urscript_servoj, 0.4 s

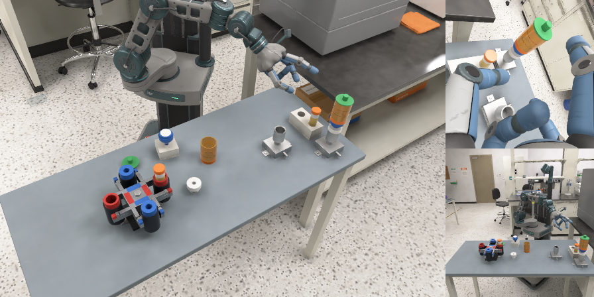R joints 17 -106 19 84 9 26 93, 281 553 254, 16 76 -63, 98 -21 0, 47, tips 0 -33 157, 93 0 158, 0 33 157, 23 0 99. Torso joints 499. Base. Camera 1386 514 1055, -68 -11 -73, -21 98 4
servoj([0.3046, -1.8529, 0.3251, 1.4737, 0.1598, 0.4523, 1.6188])
rq_move(180)
set_thumb([0.000, -0.033, 0.157])
set_index([0.093, 0.000, 0.158])
set_middle([0.000, 0.033, 0.157])
set_ring([0.023, 0.000, 0.099])
set_torso([0.499])
set_base([0.000, 0.000, 0.0000])

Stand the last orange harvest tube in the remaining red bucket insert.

servoj([0.1631, -1.7307, 0.5543, 1.2667, 0.0593, 0.4143, 1.5953])
rq_move(181)
set_thumb([0.000, -0.034, 0.158])
set_middle([0.000, 0.033, 0.158])
